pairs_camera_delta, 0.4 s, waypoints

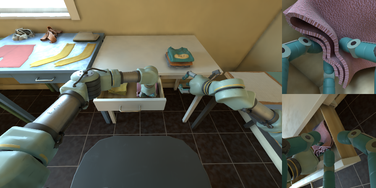R 228 -58 588, -24 -21 95, 17 95 26, 28, tips 0 -22 147, 19 11 147, -19 11 147. L 44 -1 766, 0 37 93, 0 -93 37, 23, tips 0 24 143, 15 -9 141, -15 -8 141. Base. Head 0 49. Camera 1295, 0 -66 -75

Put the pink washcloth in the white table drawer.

R: position x=+0 y=+0 z=+0 rotation rx=-0.1 ry=+0.0 rz=+0.0 grip=-1 thumb thumb_x=+0 thumb_y=+0 thumb_z=+0 index index_x=+1 index_y=+0 index_z=+0 middle middle_x=+0 middle_y=+0 middle_z=+0 | L: position x=+0 y=-1 z=-5 grip=+7 thumb thumb_x=+0 thumb_y=+1 thumb_z=+2 index index_x=+5 index_y=-2 index_z=+4 middle middle_x=-4 middle_y=-2 middle_z=+4 | base forward=+0 left=+0 turn_left=+0.0 | head pan=-0.2 tilt=+0.0
